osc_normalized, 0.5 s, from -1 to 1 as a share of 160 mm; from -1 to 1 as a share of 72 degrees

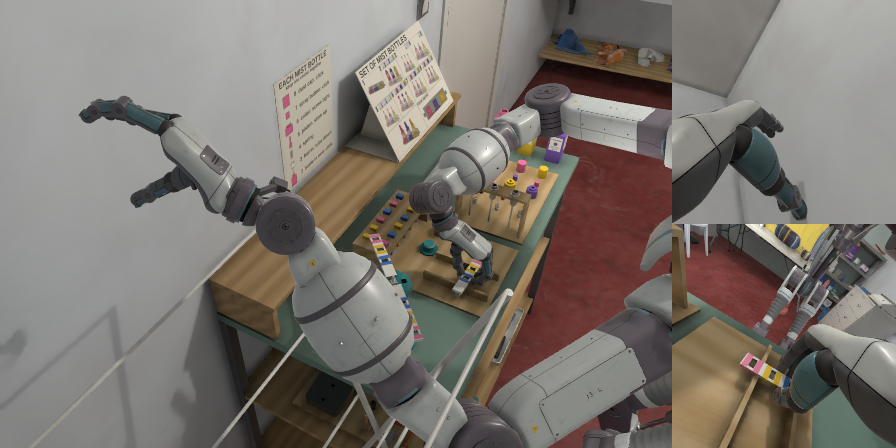R 539 6 45, -1 0 -100, -100 2 1, 21, tips 21 37 153, 33 79 154, 9 78 154. L 866 667 702, 91 37 -18, -20 0 -98, 119, tips 21 14 152, 30 -130 154, 6 -130 154. Camera 232 1080 1158, 42 -63 -65, -85 -53 -4

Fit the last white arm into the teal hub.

[0.000, 0.000, 0.137, 0.000, 0.000, 0.000, 0.90, 0.000, 0.000, 0.000, 0.000, 0.000, 0.000, -0.005, -0.013, -0.004, 0.000, 0.000, 0.000, 0.000, 0.000, 0.000, -1.00, 0.000, 0.000, 0.000, 0.000, 0.000, 0.000, 0.000, 0.000, 0.000]
